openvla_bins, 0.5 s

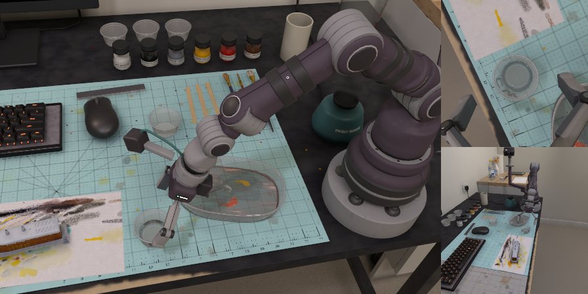R -92 102 697, -46 61 65, -3 -74 68, 92. Camera 653, 7 -67 -74

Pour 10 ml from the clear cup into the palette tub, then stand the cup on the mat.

135 106 104 129 138 118 254
